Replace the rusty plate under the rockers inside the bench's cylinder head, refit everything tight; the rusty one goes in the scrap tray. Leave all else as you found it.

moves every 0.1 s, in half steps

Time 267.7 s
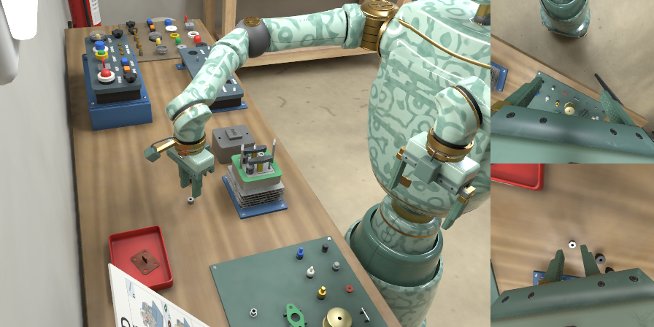C540 R478674428500600500430500572030e509606492 L589638389500600500560500420110e640566340

R500538500500498500500
R499530503498498501500
R501522502
R501516502
R500512500
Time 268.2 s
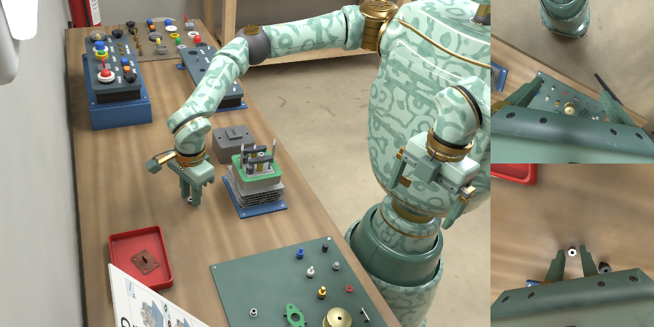C540 R478681428500600499429500571028e510610491 L589638389500600500560500420110e640566340

R500508500
hold
hold
R501500502500500500472
hold
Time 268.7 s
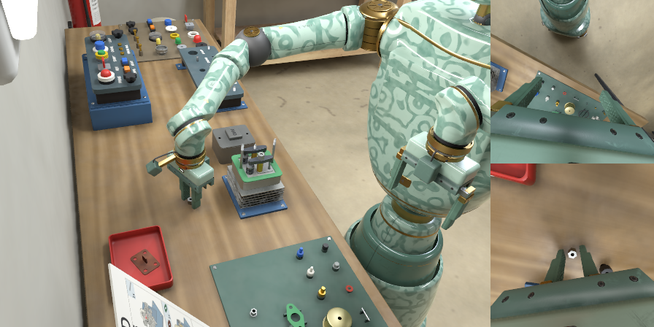C540 R478683428500600499429500571017e510611491 L589638389500600500560500420110e640566340

hold
hold
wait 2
R500482500
R500462500500492500500
R502440499500458500500
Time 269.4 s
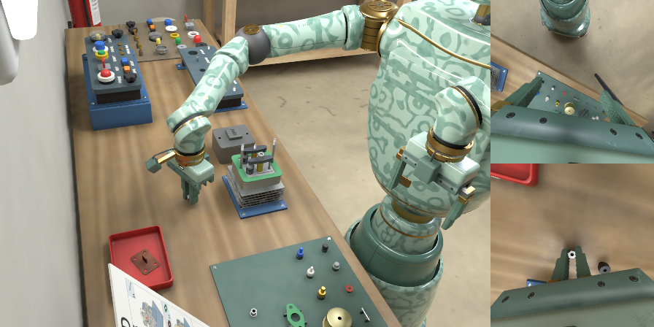C540 R478679428500600499428500569013e510609492 L589638389500600500560500420110e640566340

R503426501502422499500
R507414503502400499500
R509410503501394497500
R515408504501390497500
R521408506501390497500
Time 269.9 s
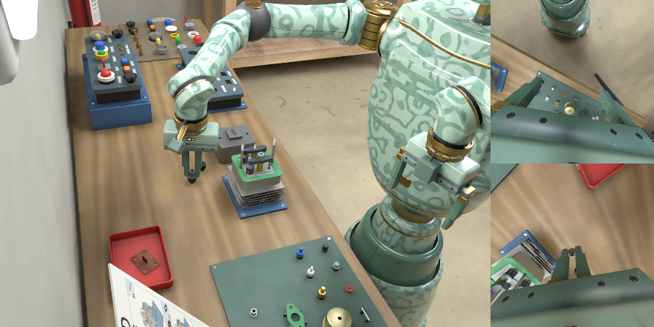C540 R480657428500600499400500491013e509595495 L589638389500600500560500420110e640566340

R524408508502390499500
R528414510501390497500e504452517
R545428518501390497500
R564448527501392497500
R577470533501392497500
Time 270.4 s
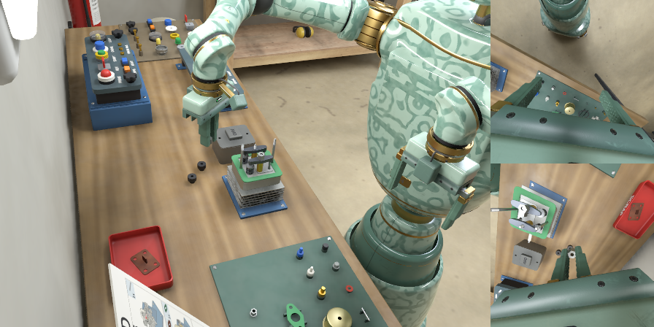C540 R490638432500600499453499412013e510582502 L589638389500600500560500420110e640566340

R585488537501390497500
R586498539501390497500
R583502539501390497500
R571518532502390499500
R554536524502398499500
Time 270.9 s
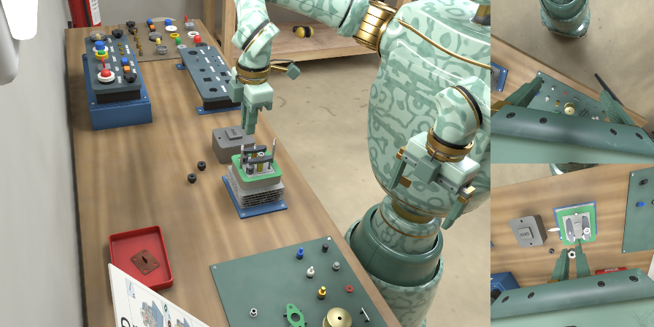C540 R511637442499600500549500413013e511579514 L589638389500600500560500420110e640566340

R530542513501434497500
R511536505501474497500
R501524502
R500514500
hold
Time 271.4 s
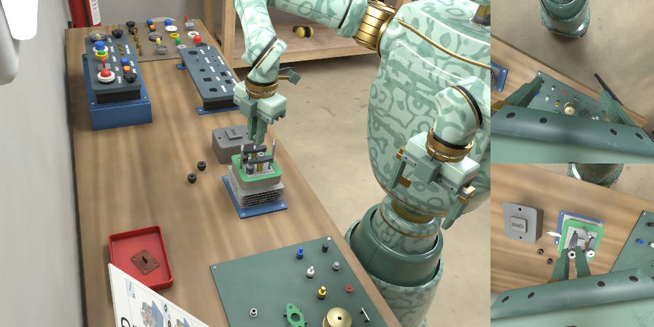C540 R514645443500600500572500431013e510582515 L589638389500600500560500420110e640566340

hold
hold
R500500500
R502502499
R502506499
R500506500
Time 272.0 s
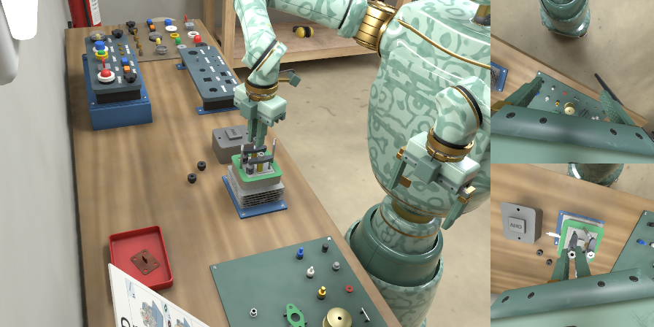C540 R514646443500600500572500430013e510582515 L589638389500600500560500420110e640566340

R501506502
R501506502
R501508502
R500508500
R500508500
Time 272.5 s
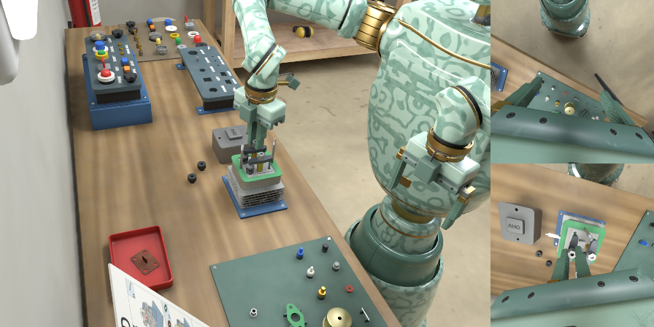C540 R514649443500600500572500430013e510583515 L589638389500600500560500420110e640566340

R500506500
R501504502
hold
R503500501
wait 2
R501500502500544500500
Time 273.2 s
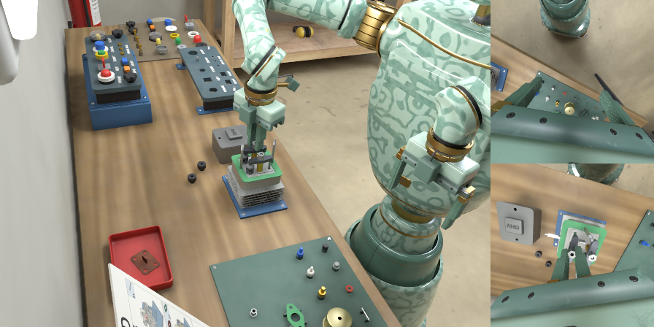C540 R514649443500600500572500430013e510584515 L589638389500600500560500420110e640566340

R500500500501588502500
R500500500501608502500
R500500500499608503500
R502500499499610503500
R502500499501610502500
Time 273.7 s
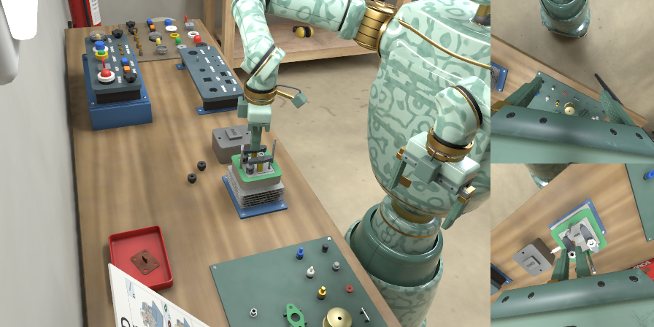C540 R514650443501600500490500400013e509587515 L589638389500600500560500420110e640566340

R502500499501610502500
R501500497501610502500
R501500497501610502500
R501500497499610503500
R501500497499610503500
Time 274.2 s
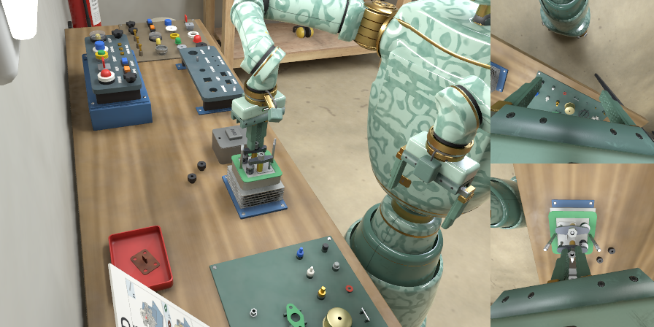C540 R514650443501600500411500454013e509592516 L589638389500600500560500420110e640566340

R501500497501608502500
R499500498501608502500
R498500497499610503500
R498500497499610503500
R498500497499610503500
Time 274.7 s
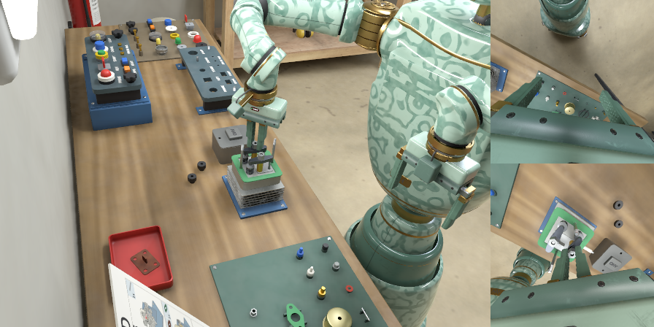C540 R514650443501600500413501549013e508596515 L589638389500600500560500420110e640566340

R498500497499610503500
R498500497499610503500
R499500498501610504500
R499500498501608504500
R499500498499608503500
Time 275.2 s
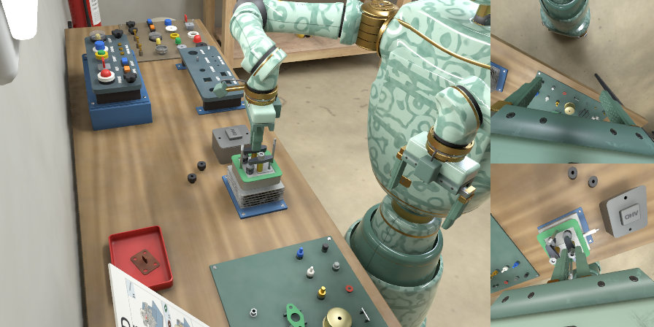C540 R514650443500600500494500600013e508601515 L589638389500600500560500420110e640566340

R499500498499610503500
R499500498501610502500
R499500498501610502500
R499500498501610502500
R499500498501610502500
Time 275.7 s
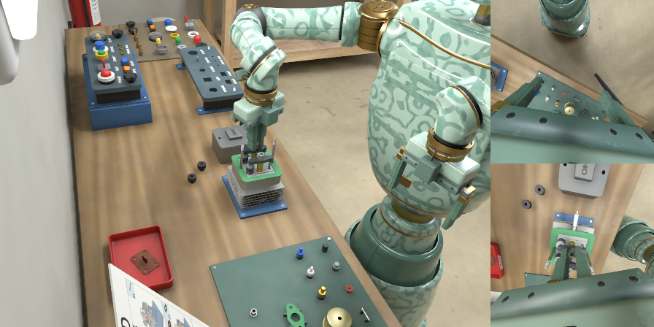C540 R514650443500600500580500560013e509607515 L589638389500600500560500420110e640566340

R500500500501610502500
R500500500499602503500
R502500499501566502500
hold
hold
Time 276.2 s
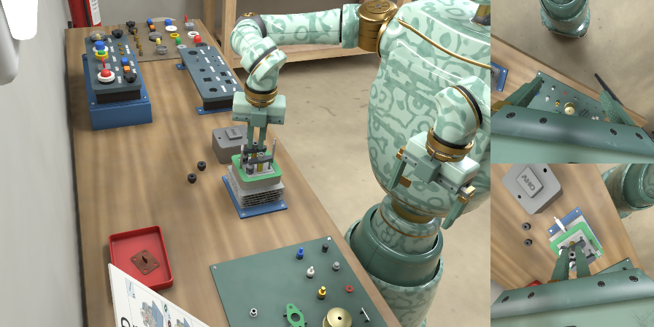C540 R514650443500600500600500495013e509612513 L589638389500600500560500420110e640566340

hold
R500500500500500500511
hold
hold
hold
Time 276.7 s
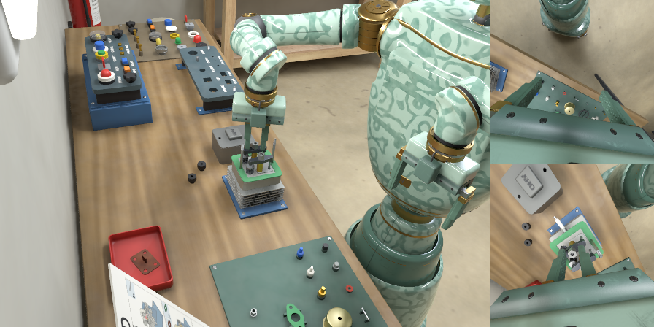C540 R514650443500600500600500495024e509612513 L589638389500600500560500420110e640566340

R502498499500474500500
R502498499500430500500
R501498502500396500500
R501498502499386498500
R501498502501384497500
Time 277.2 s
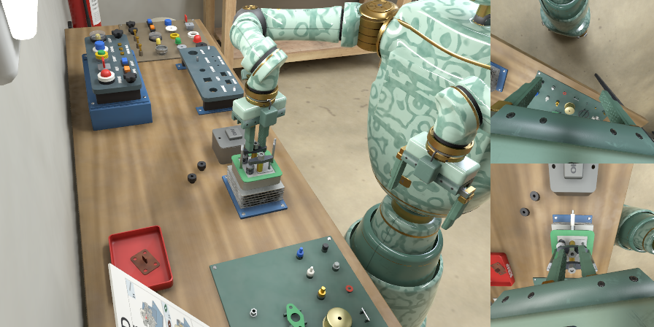C540 R514650443500600500577500564024e509607514 L589638389500600500560500420110e640566340

R500498500502384499500
R500498500500384500500
R500500500499386498500
R501500502499386498500
R501498502499384498500
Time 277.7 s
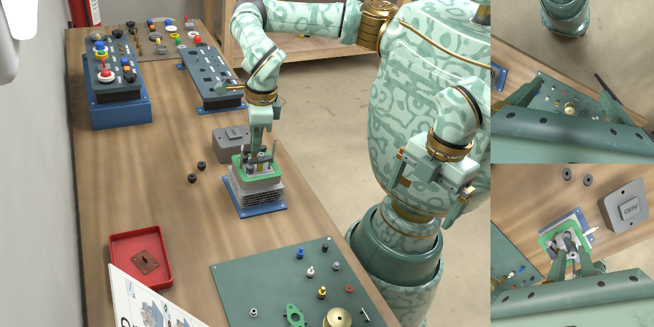C540 R514650443500600500484500599024e508601515 L589638389500600500560500420110e640566340

R501498502501384497500
R500498500502386499500
R500498500500386500500
R500498500499384498500
R501498502499384498500
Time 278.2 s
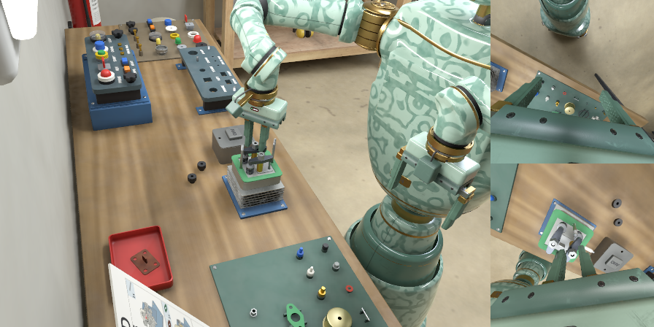C540 R514650443500600500406500535024e508595515 L589638389500600500560500420110e640566340

R501498502499384498500
R501498502499384498500
R500498500501384497500
R500500500502386499500
R500498500500386500500
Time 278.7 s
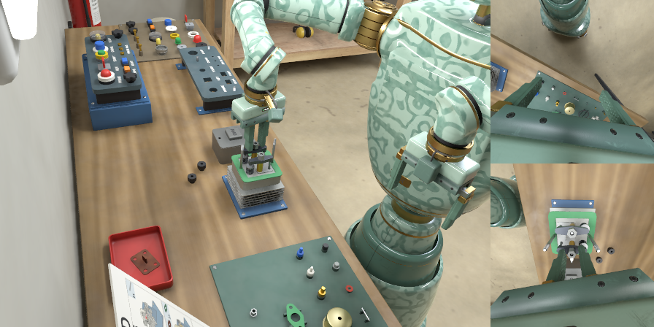C540 R514650443500600500423500437024e509591515 L589638389500600500560500420110e640566340

R500498500499410498500
R501498502499454498500
R501500502500486500500
hold
R500498500500500500476
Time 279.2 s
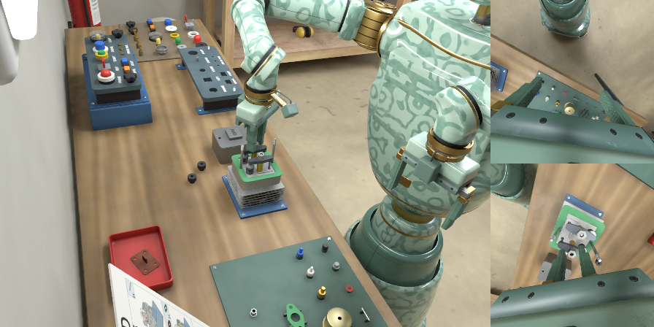C540 R514649443500600500446500416024e509589515 L589638389500600500560500420110e640566340

hold
hold
hold
R499498498500526500500
R499500498501570502500
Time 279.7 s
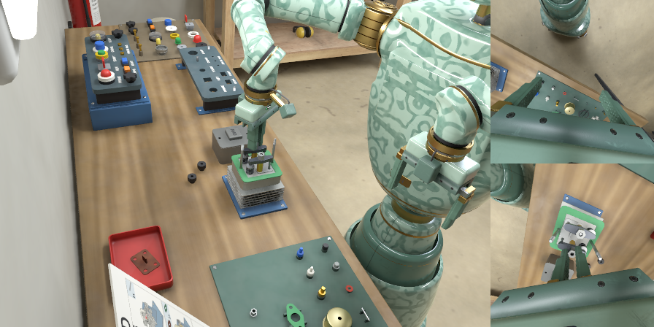C540 R514649443501600500436500423013e509589515 L589638389500600500560500420110e640566340

R501500497499604503500
R501500497499616503500
R501500497499616503500
R499500498499616503500
R499500498499618503500
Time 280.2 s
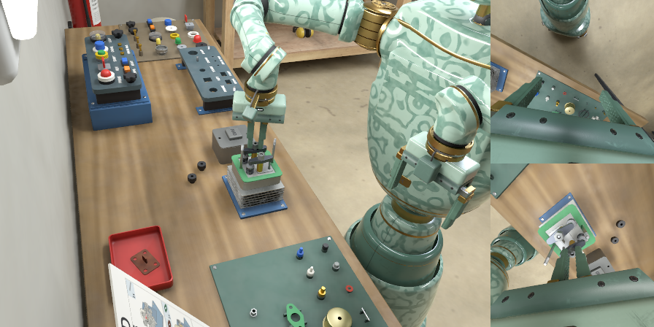C540 R514649443500600500401500515013e509593515 L589638389500600500560500420110e640566340

R499500498499618503500
R499500498499618503500
R499500498499618503500
R499500498499618503500
R499498498499616503500
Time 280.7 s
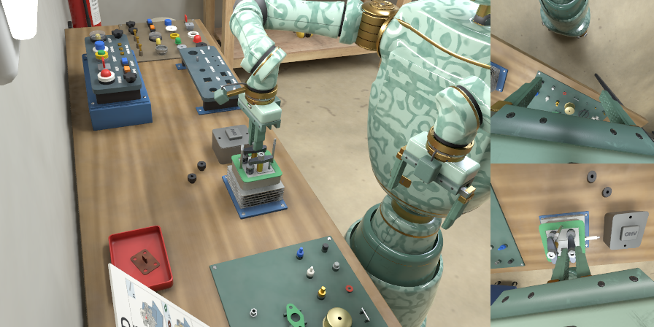C540 R514649443501600500464501593013e508599516 L589638389500600500560500420110e640566340

R499498498501616504500
R499498498501618504500
R499498498499618503500
R499498498499618503500
R499498498501618502500
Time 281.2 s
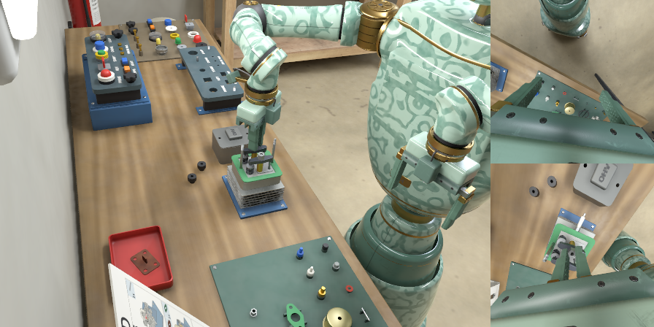C540 R514649443500600500563500578013e509604515 L589638389500600500560500420110e640566340

R499498498501618502500
R499498498499616503500
R499498498499616503500
R501498497499592503500
R501498497498550501500
